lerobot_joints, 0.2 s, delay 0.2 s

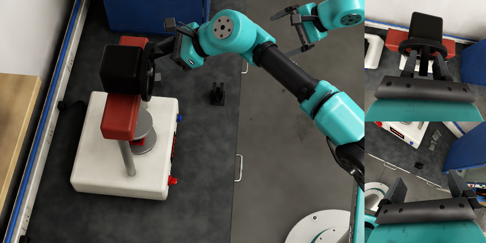R joints -8 -6 114 149 -31 -30, 488 -220 346, 72 8 -69, 56 -66 51, 94. L joints -35 36 71 -66 52 -114, 759 -2 446, 82 12 -56, 14 -99 -1, 38. Camera 512 674 1381, 15 -47 -87, -97 -26 -2
{"right_j1.pos": -7.8, "right_j2.pos": -6.3, "right_j3.pos": 113.7, "right_j4.pos": 149.1, "right_j5.pos": -30.6, "right_j6.pos": -30.4, "right_grip.pos": 100, "left_j1.pos": -35.0, "left_j2.pos": 36.2, "left_j3.pos": 70.8, "left_j4.pos": -66.0, "left_j5.pos": 52.0, "left_j6.pos": -113.8, "left_grip.pos": 40}

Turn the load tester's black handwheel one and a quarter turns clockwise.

{"right_j1.pos": -7.8, "right_j2.pos": -6.3, "right_j3.pos": 113.7, "right_j4.pos": 149.2, "right_j5.pos": -30.6, "right_j6.pos": -30.5, "right_grip.pos": 100, "left_j1.pos": -34.4, "left_j2.pos": 37.0, "left_j3.pos": 70.0, "left_j4.pos": -66.1, "left_j5.pos": 51.4, "left_j6.pos": -114.0, "left_grip.pos": 40}
